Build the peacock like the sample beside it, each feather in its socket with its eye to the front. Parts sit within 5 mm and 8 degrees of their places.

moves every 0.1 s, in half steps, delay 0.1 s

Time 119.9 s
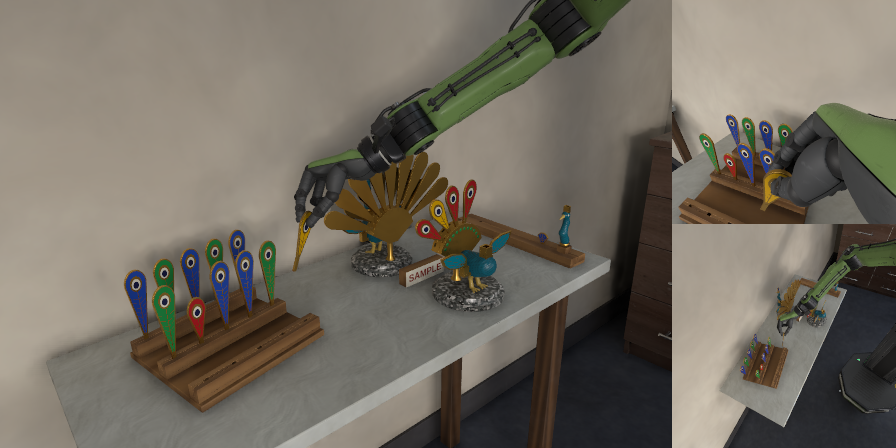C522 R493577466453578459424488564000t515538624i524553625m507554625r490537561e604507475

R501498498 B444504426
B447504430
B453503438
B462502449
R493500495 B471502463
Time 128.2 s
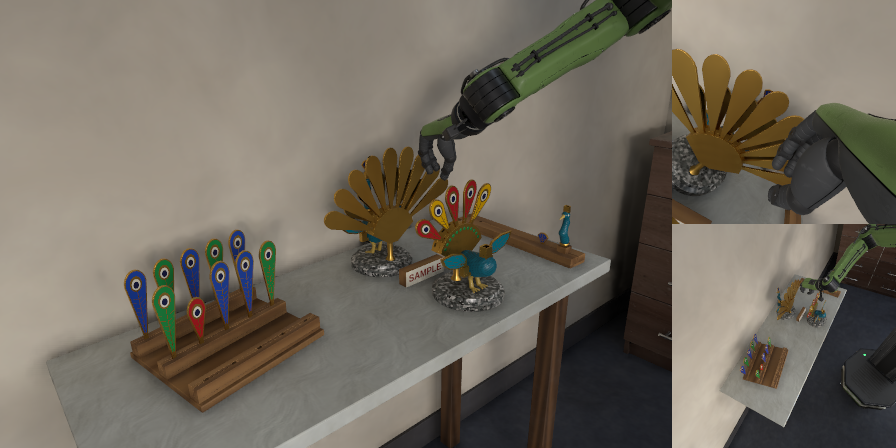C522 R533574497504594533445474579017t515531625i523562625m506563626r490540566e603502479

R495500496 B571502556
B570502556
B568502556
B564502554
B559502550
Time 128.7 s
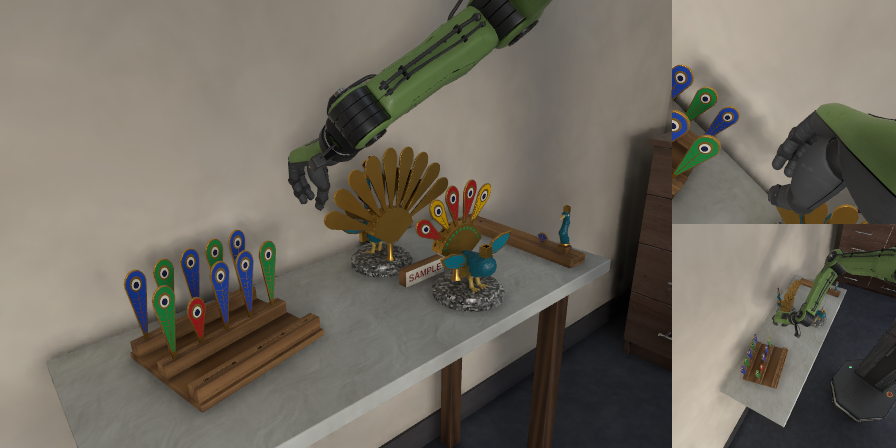C522 R474574462498594533430475567017t515531625i523562625m506563626r490540566e547502459

B553502545
R504498502 B545501539
B537501530
B527500523
B517500515
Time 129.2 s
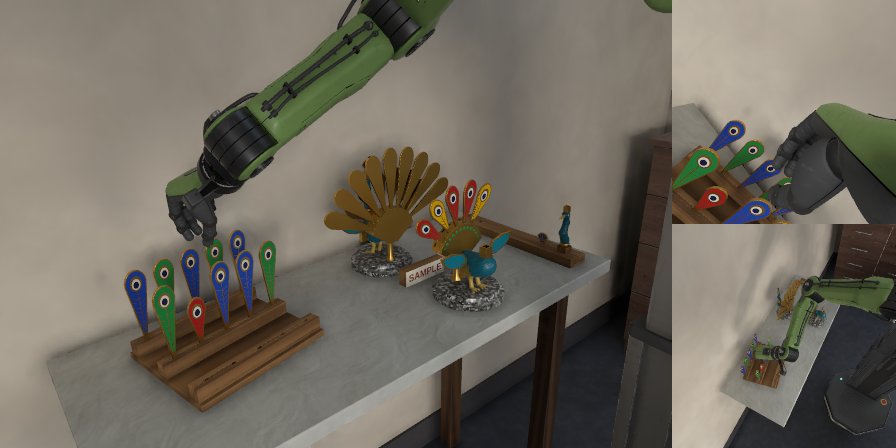C522 R438574431493594533421475556017t515531625i523562625m506563626r490540566e515502441

R507498505 B507500507
R507498505
hold
hold
hold
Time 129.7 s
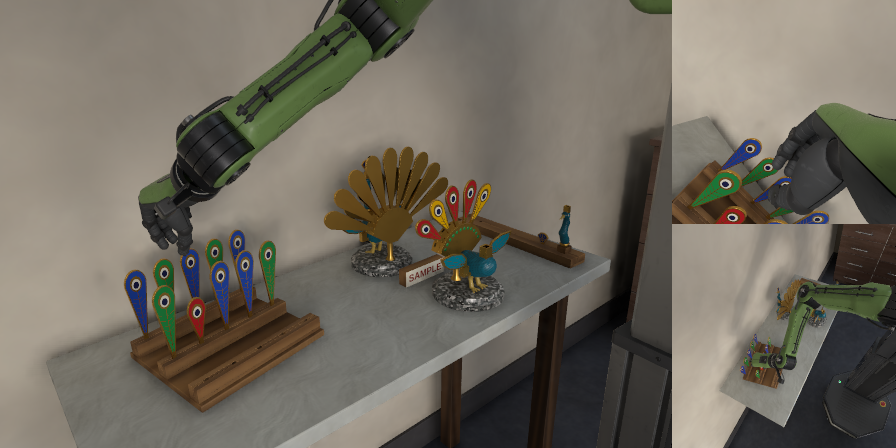C522 R435574428492594533420474555017t515531625i523562625m506563626r490540566e512501440

hold
hold
hold
hold
R497508507501502498500
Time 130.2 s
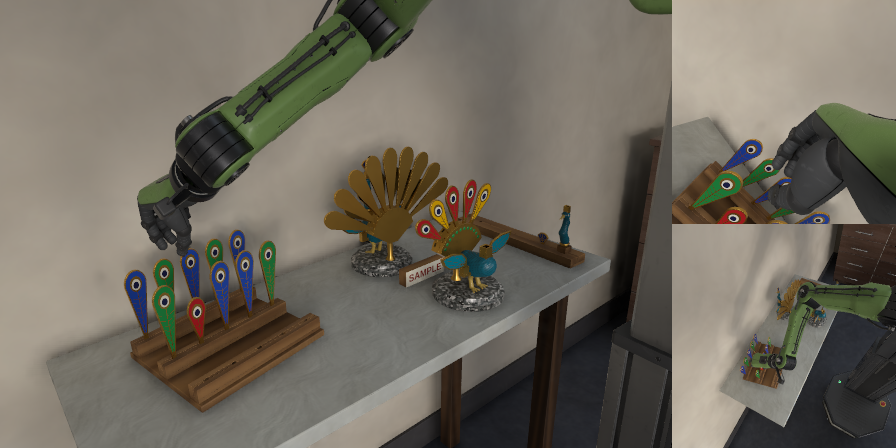C522 R435574428492594533420474555017t515531625i523562625m506563626r490540566e512501439

R492520514499506497500
R491538526498510495500
R493552536499512493500
R498570539497514488500
R505580535496514485500
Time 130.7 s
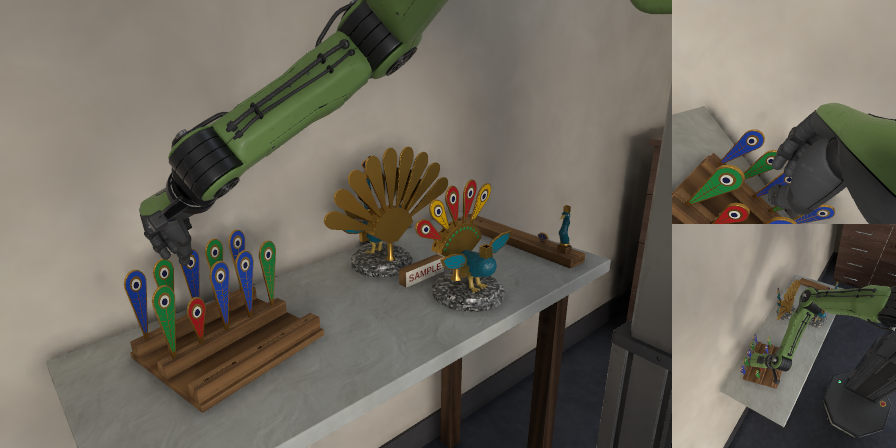C522 R433583434499595532423479561017t515531625i523562625m506563626r490540566e513511433

R507578523495510487500
R506566511493506491500
R502552505492504492500
R500542504493502495500
R499534502494500498500
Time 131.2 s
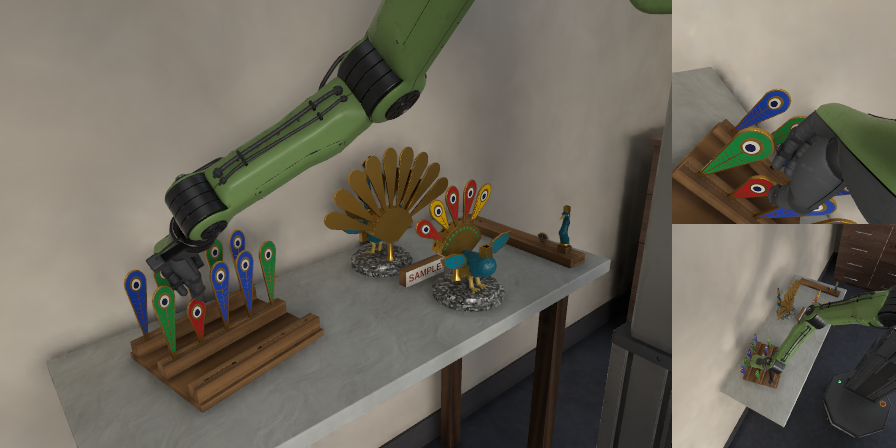C522 R435601438511596526426490567017t515531625i523562625m506563626r490540566e512521423

R499526502496500498500
R500514500498500499500
hold
hold
hold
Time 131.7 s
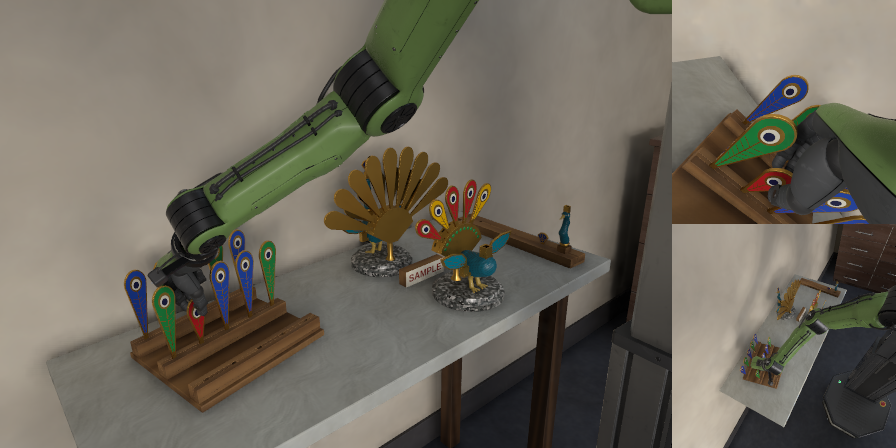C522 R435606438512596524426493567017t515531625i523562625m506563626r490540566e511523421

Rt500505500i500495500m500495500
Rt500506500
Rt500506500i500494500m500494500
Rt500505500i500494500m500494500
Rt500505500i500494500m500494500
R500500500t500505500i500494500m500494500
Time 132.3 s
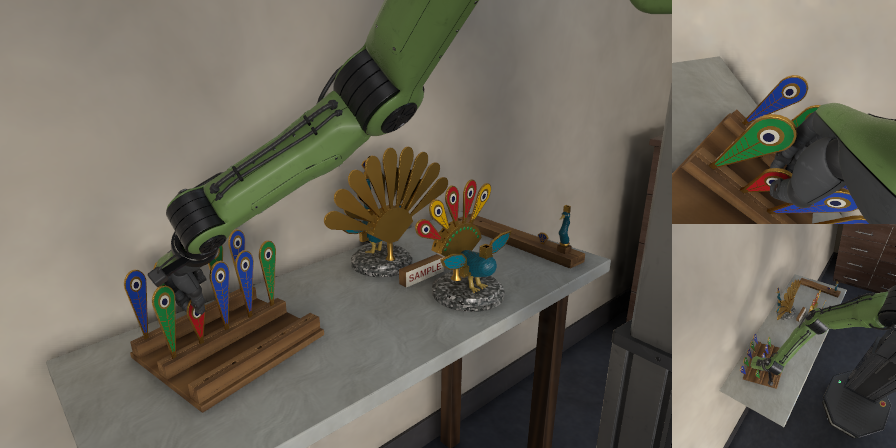C522 R435605438512596524426493567003t515538625i524555626m506555626r490540566e511523421

Rt501504499i500498499m500498499
Rt501509497i499497498m500498498r500500498
Rt502512495i498495497m500496497r500500497
Ri499497497r500500497
Ri499497498r500500497
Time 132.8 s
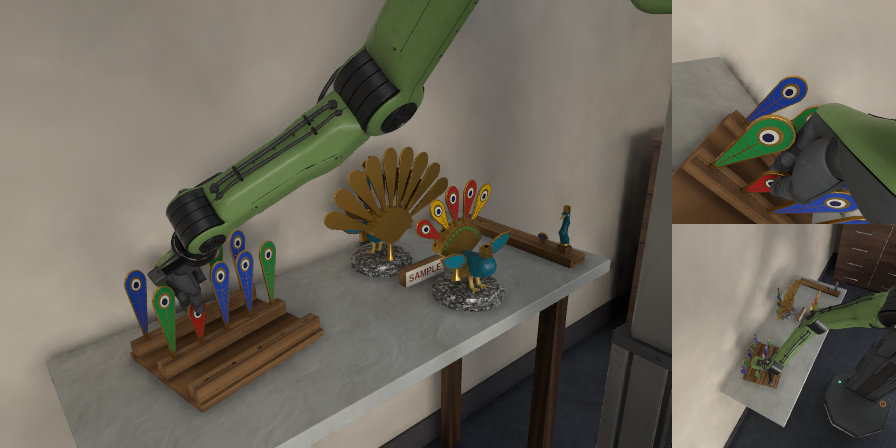C522 R435605438512596524426493567000t515538625i523553626m507554625r490540563e511523421

Ri499496497r500500497
hold
Rt501509497r500500497
hold
Rr500501497
hold
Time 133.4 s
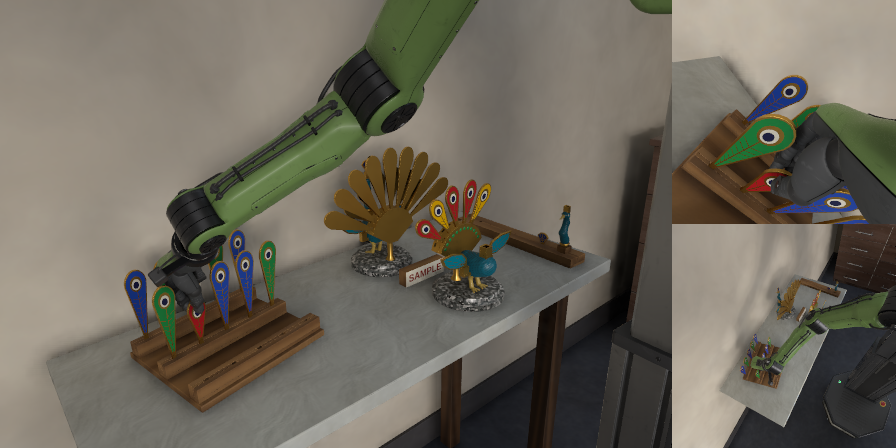C522 R435606438512596524426493567000t515539624i524554625m507554625r490541557e511523421

R499500497
Rr500501499
hold
hold
Rr499499500
hold
hold
Rr500499501
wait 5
R501488498
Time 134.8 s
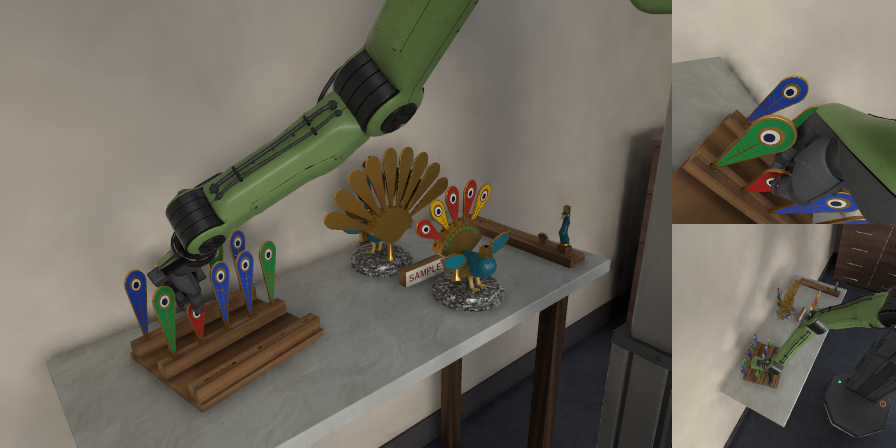C522 R435606438512596524426493567000t515539624i524554625m507554625r489540557e511523421

R502476494503500503500
R505468493505500504500
R507464494505498504500
R507456490507498505500
R509446484506498507500
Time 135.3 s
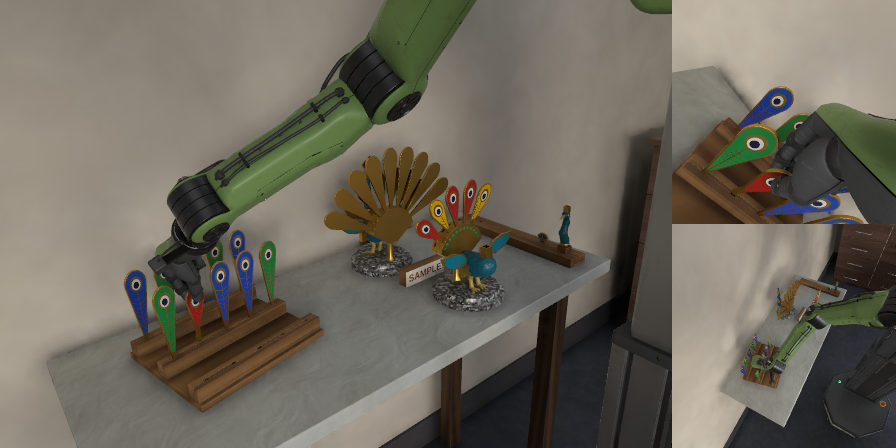C522 R436597437509596528426488566000t515539624i524554625m507554625r489540557e513519427

R515434465501494513500
R521428446494490519500
R523436423480484526500
R517452407465480526500
R498472403454478526500
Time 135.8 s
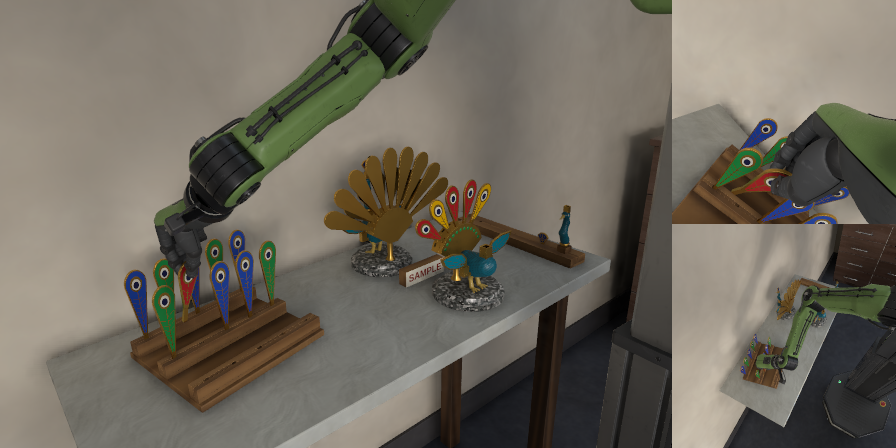C522 R440580418486598512421482559000t515539624i524554625m507554625r489540557e516503440

R476486411447480521500
R450490426447480521500
R432484442450482520500
R424474458457484518500
R428468471466486518500
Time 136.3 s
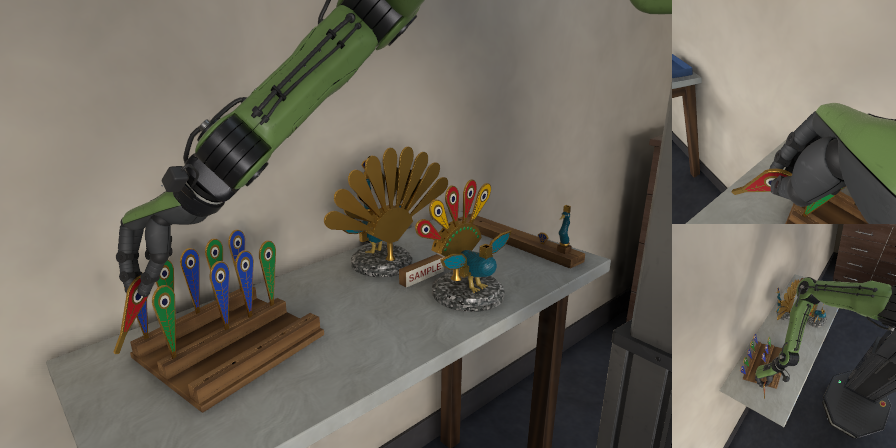C522 R426576401472591470415491552000t515539624i524554625m507554625r489540557e512497442

R443470480477490514500
R461476485484492511500
R479486493491496505500
hold
R498500499
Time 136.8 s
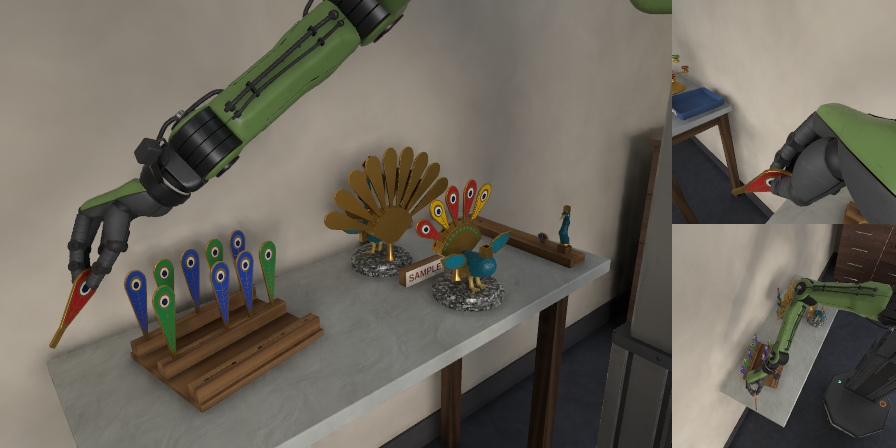C522 R418571398468584457413492548000t515539624i524554625m507554625r489540557e509496441

hold
hold
B499500499
B495500494
B487500483
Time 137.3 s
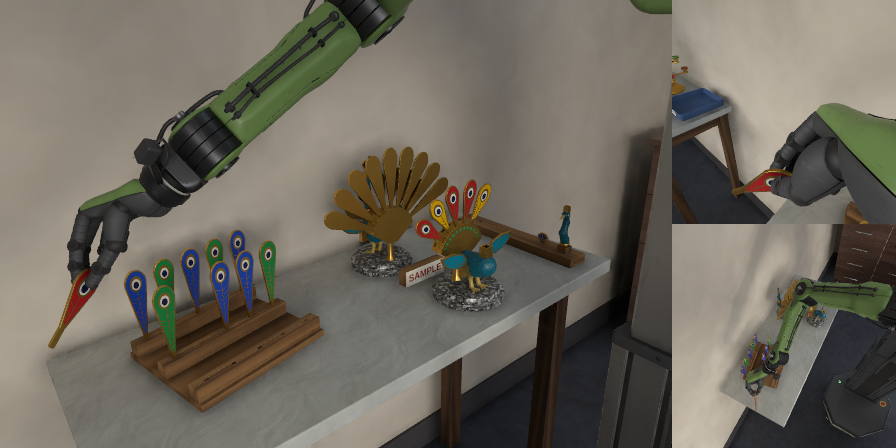C522 R418571398468584457413492549000t515539624i524554625m507554625r489540557e510497441

B477501468
R506496507 B466501455
B458502445
R507496505 B451503437
B446504428
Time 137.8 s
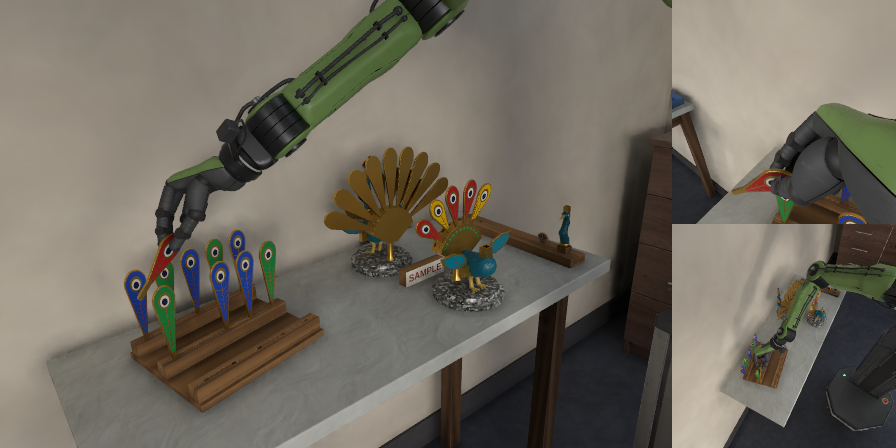C522 R445571434461585463422492563000t515539624i524554625m507554625r489540557e543496460

B442504425
R503498499 B440504423
B439504422
B440504422
B443504425
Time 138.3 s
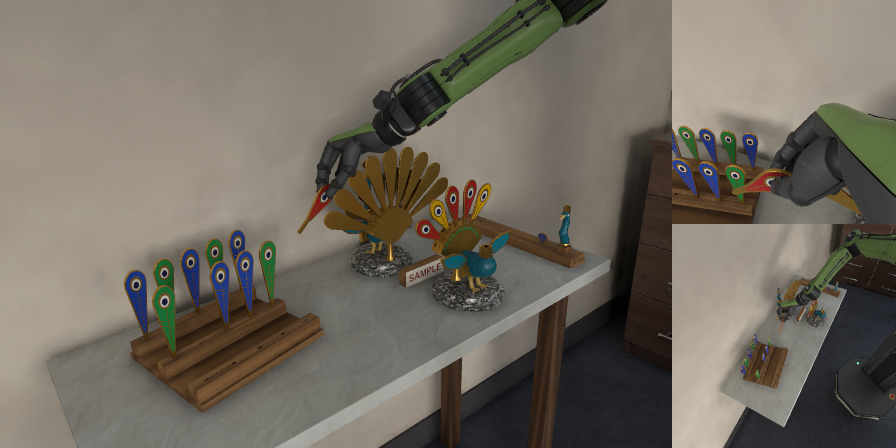C522 R504571480453584475443492582000t515539624i524554625m507554625r489540557e604496479

B448504432
B454503441
R495500496 B462502452
B470502463
R493500497 B480501474
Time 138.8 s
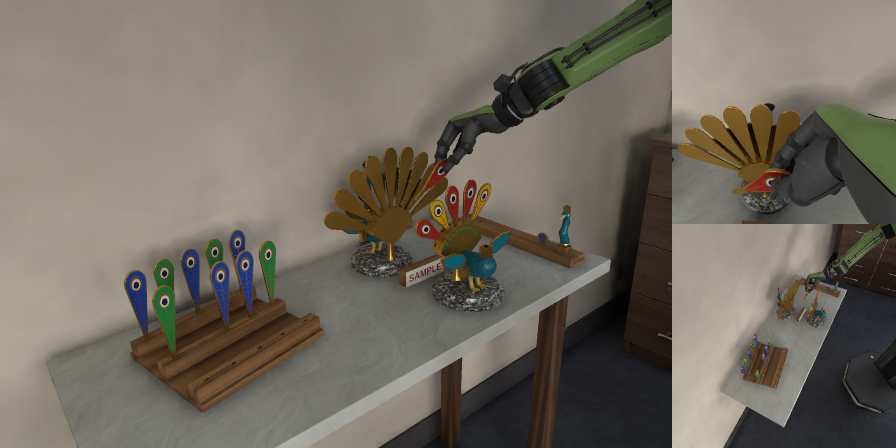C522 R554571503448584486461492592000t515539624i524554625m507554625r489540557e652496481

B490501488
R493502497
hold
hold
hold
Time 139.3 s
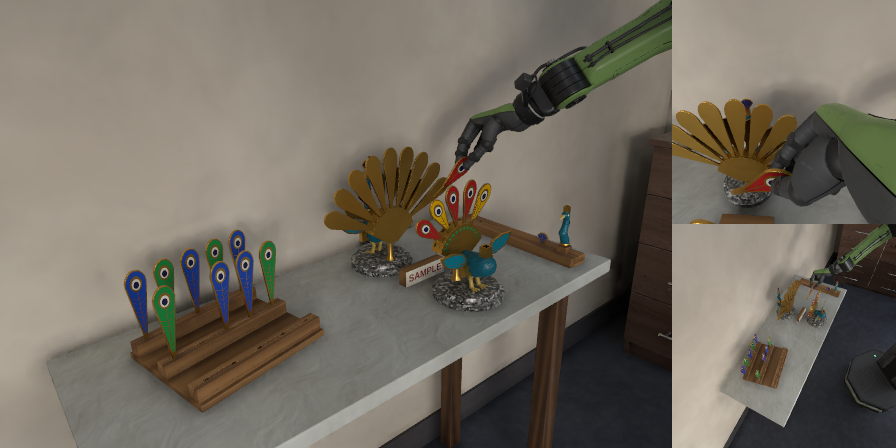C522 R557571504448584487463492592000t515539624i524554625m507554625r489540557e656497480

hold
R502498501
hold
hold
hold
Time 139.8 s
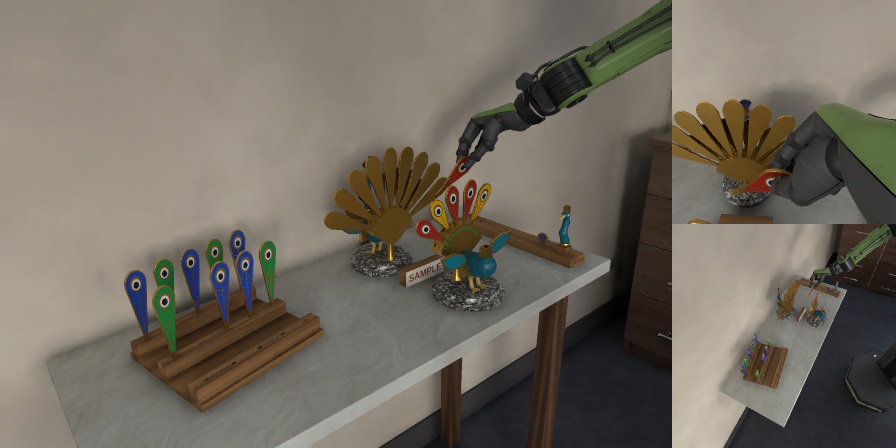C522 R558571504448584487463491592000t515539624i524554625m507554625r489540557e657497480

hold
R508506501500496500500
R517516505499492497500
R531530509497486497500
R544538515495480496500
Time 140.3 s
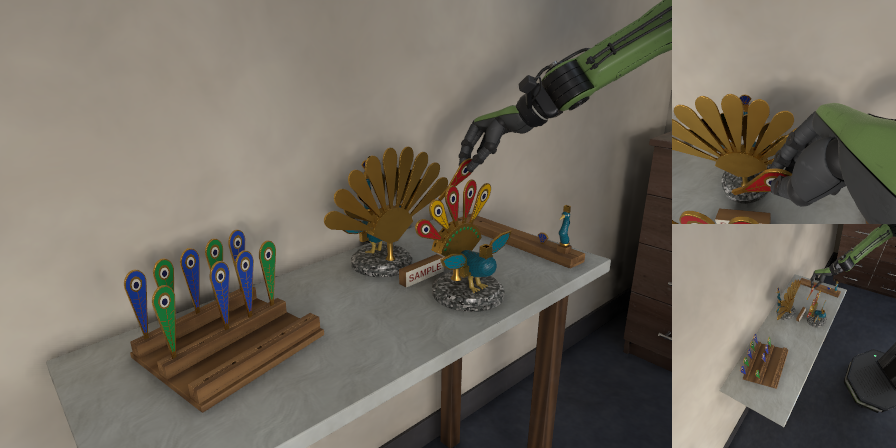C522 R561574505450585483458493590000t515539624i524554625m507554625r489540557e657496480

R559544519493476497500
R568542519492478499500
R561538509492482499500
R546530500493488501500
R519522491498494504500
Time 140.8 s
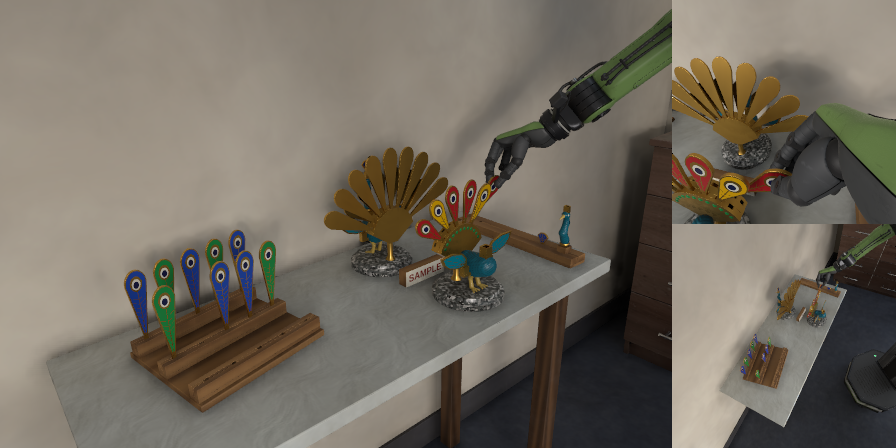C522 R576584508455584470443499582000t515539624i524554625m507554625r489540557e661497479

R499516487
R493508491504500502500
R497504497502500501500
hold
hold
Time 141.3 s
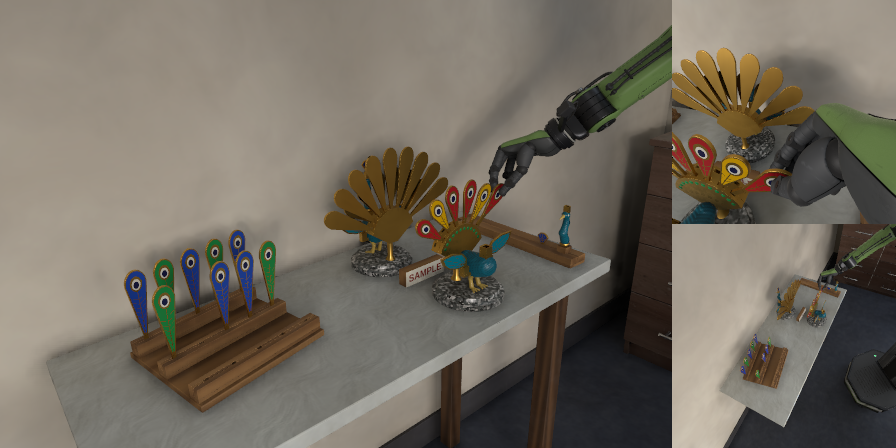C522 R576587506454584470442497581000t515539624i524554625m507554625r489540557e662500477

R497502497
R496506494502500501500
R494508493
R494508493502500501500
R495504496502500501500
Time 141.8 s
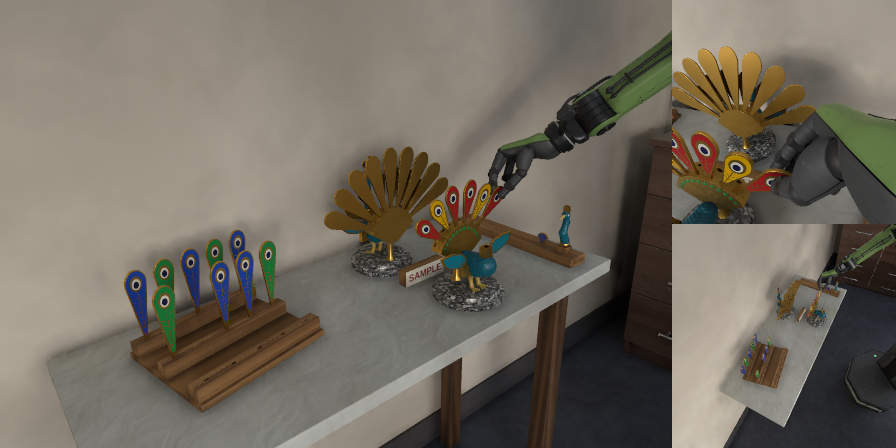C522 R575588505453583471442495581000t515539624i524554625m507554625r489540557e662503475

hold
hold
hold
R495504496499500502500
R493510491500500504500
R491512490
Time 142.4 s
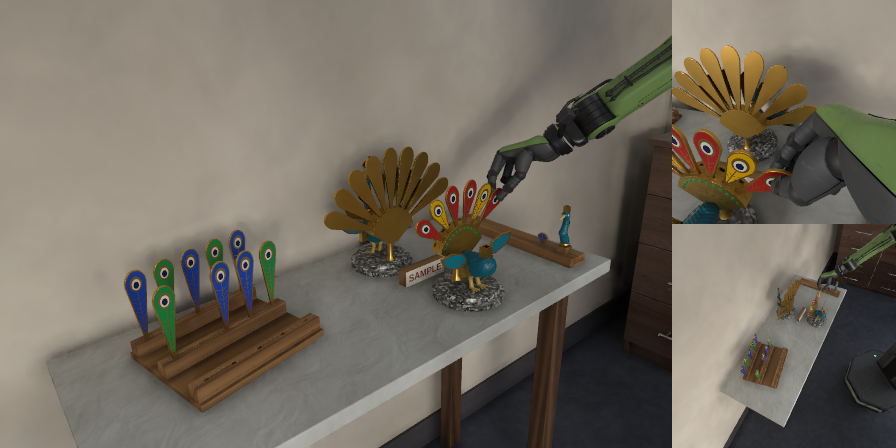C522 R574589504452583472442494581000t515539624i524554625m507554625r489540557e662505474

R491510490501502503500
R494506493502502501500
R497502497
hold
hold
Rt501505499i499497499m500498499r500499500
